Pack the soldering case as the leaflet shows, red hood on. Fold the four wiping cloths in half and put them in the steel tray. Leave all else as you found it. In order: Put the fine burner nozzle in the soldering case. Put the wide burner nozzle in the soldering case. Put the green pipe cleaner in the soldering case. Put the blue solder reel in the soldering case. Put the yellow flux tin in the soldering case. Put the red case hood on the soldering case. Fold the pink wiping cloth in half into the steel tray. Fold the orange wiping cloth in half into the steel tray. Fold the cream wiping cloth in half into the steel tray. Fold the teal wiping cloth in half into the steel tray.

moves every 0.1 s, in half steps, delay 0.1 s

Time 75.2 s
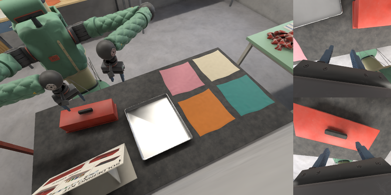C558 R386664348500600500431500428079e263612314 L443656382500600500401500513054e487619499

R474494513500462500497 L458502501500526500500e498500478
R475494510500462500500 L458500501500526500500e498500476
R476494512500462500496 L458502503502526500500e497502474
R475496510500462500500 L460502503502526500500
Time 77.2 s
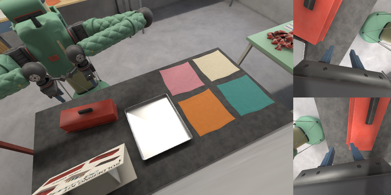C558 R364661359500600500551500414050e248620312 L404661384500600500446500584051e484617480

hold
hold
R498498502
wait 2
L500498502
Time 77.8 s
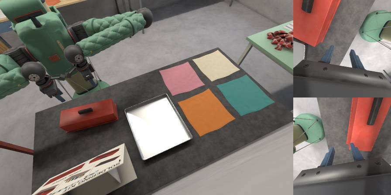C558 R363661359500600500553500415050e248620312 L404661384500600500447500585051e484617480

R500498502
hold
L498498502
R498498502
hold
B500501500
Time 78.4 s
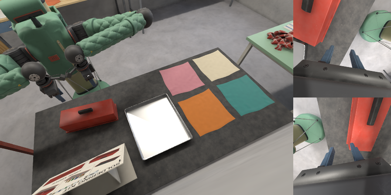C558 R363661359500600500553500415050e248620312 L404661384500600500447500585051e484618480

B501505499
B502510498
B503516497
B504521497
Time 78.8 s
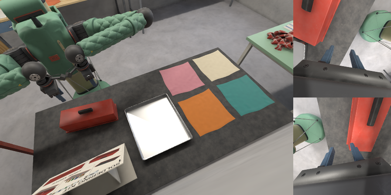C558 R365661360500600500552500415050e250620314 L406661385500600500447500585051e487618481

B505527496
B506532495
B506538494
B507542494
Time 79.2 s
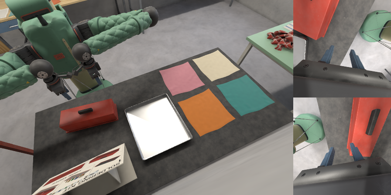C558 R374661364500600500551500414050e260620320 L415661388500600500448500586051e499618484

B508546493
B509550492
B510555492
B511559491
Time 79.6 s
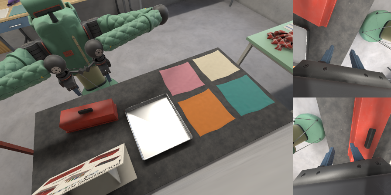C558 R387661370500600500550500413050e270620327 L429661393500600500450500587051e512618487

B511562491
B512565490
B512567490
B513569489
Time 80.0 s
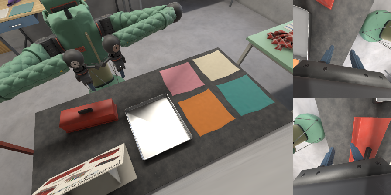C558 R410661379500600500547500412050e295620341 L452661401500600500453500588051e542617492

B513571489
B513571489
B513572489
B514574489
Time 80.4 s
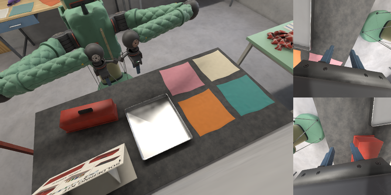C558 R434661387500600500544500410050e317620353 L477661408500600500455500589051e569618497

B514573489
B514575489
B513574489
B513573489
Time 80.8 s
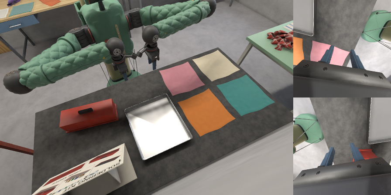C558 R455661394500600500542500409050e335620362 L499661414500600500458500591051e590618499

B513569489
B512567489
B512566490
B511563490
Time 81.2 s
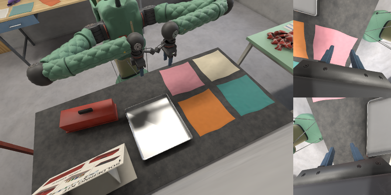C558 R482661402500600500538500408050e363620375 L526661420500600500461500592051e623618503

B511559491
B510554492
B509551493
B508547493
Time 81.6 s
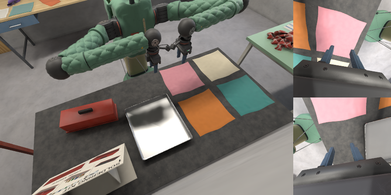C558 R500661407500600500536500407050e378620381 L545661424500600500463500593051e640618504

B508542493
B507538494
B506532495
B505528496
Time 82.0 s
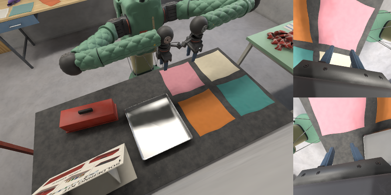C558 R516661411500600500534500406050e395620388 L561661427500600500465500594051e660617505

B504522496
B503516497
B502511498
hold
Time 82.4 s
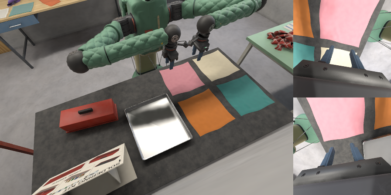C558 R523661412500600500533500406050e400620390 L568661428500600500466500594051e666617505

hold
hold
hold
hold
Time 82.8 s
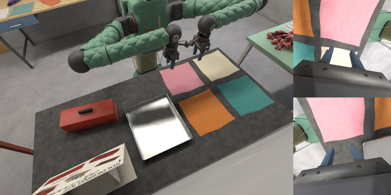C558 R524661412500600500533500406050e401620391 L569661428500600500466500594051e667617505

R500508502 L500508502
R498520502 L500520502
R496536501 L500536502
R496546499 L498548500
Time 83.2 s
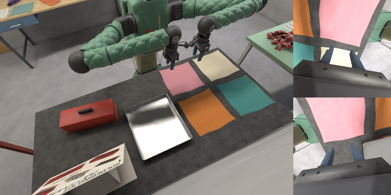C558 R524664412500600500533500406050e401623390 L569664428500600500466500594051e668620505

R498562498 L498562500
R498570500500502500500e499538492 L500570500500502500500e505536493
R496576501e501540494 L502578502
R496576501e501540494 L500576502
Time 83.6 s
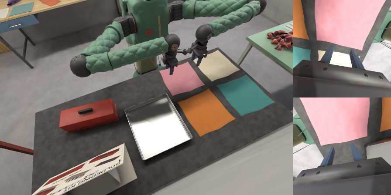C558 R523678412500600500533500405050e400630389 L569678428500600501467500594051e669626504

R496576501 L498576502
R496574501 L500572500
R498560500 L500560502
R498546502 L500546502
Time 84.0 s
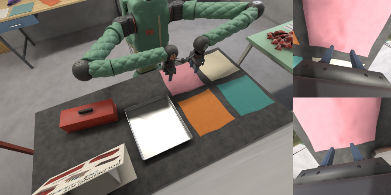C558 R523692412500600500533500405050e399636388 L569692428500600501467499594051e670632503

R500526502 L498528502
R498518502 L498518502
R500510502 L498510502
R500506502 L500506500
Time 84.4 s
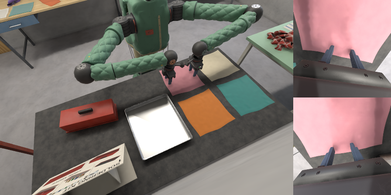C558 R523700412500600500533500405050e399641388 L569700428500600501467500594051e670637502

R500502502 L500504500
R498502500
L498500502
hold
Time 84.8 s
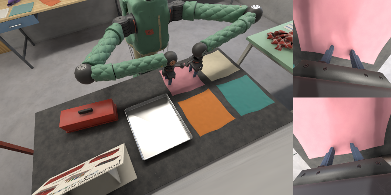C558 R523701412500600500533500405050e399641388 L569701428500600500467500594051e670638502

hold
R500500502 L498500502
hold
R498502502 L497502505
L497504505
hold
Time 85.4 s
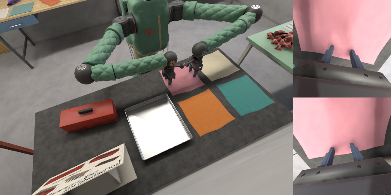C558 R523701412500600500533500405050e399641388 L569701428500600500467500594051e670638502

hold
R500502502500500500494 L497504505500500500493
hold
L497502505
hold
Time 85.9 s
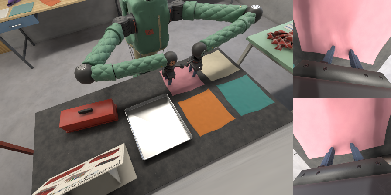C558 R523701412500600500533500405047e400641388 L569701428501600500467500594044e670638502

hold
hold
R498502502500500500494 L498502502500500502494
hold
L498502502500500500500
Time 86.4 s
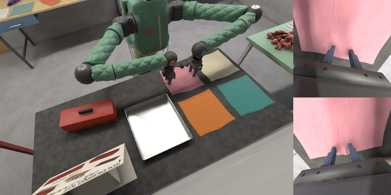C558 R523701412500600500533500405039e400641388 L569701428500600500467500594039e670638502

hold
R498502502500500498494 L498502502500500500494
hold
R500502500500500500500
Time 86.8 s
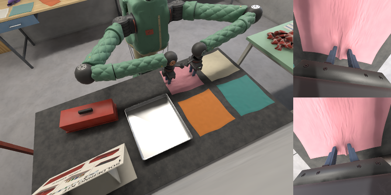C558 R523701412500600500533500405033e399641388 L569701428500600500467500594033e670638502

hold
R500502500500500500495 L498502502500500500494
hold
hold
